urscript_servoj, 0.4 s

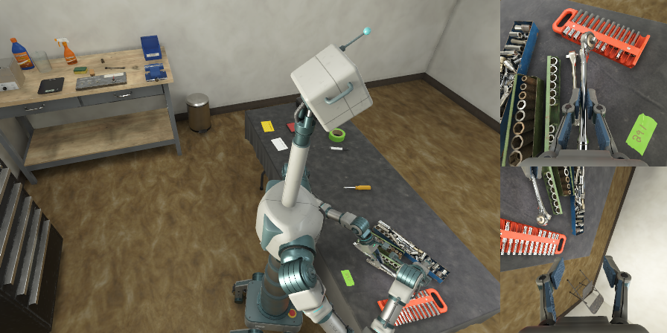R joints 44 31 -36 119 44 -79 -80, 542 -81 297, 60 46 -65, 43 50 75, 66. L joints 13 22 -35 117 -160 70 -2, 468 61 89, 55 -38 -75, -67 -73 -12, 11. Torso joints 386. Base. Camera -98 -693 1427, -5 71 -71, 100 9 1
servoj([0.7674, 0.5434, -0.6309, 2.0833, 0.7695, -1.3816, -1.3974]) # right
rq_move(79) # right
servoj([0.2335, 0.3837, -0.6109, 2.0390, -2.7913, 1.2303, -0.0270]) # left
rq_move(226) # left
set_torso([0.386])
set_base([0.000, 0.000, 0.0000])

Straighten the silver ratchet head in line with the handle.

servoj([0.7507, 0.4658, -0.5717, 1.9864, 0.8740, -1.4463, -1.2516]) # right
rq_move(98) # right
servoj([0.4939, 0.4102, -0.7138, 2.0537, -2.6854, 1.4573, -0.2314]) # left
rq_move(255) # left
set_base([0.000, 0.000, 0.0001])
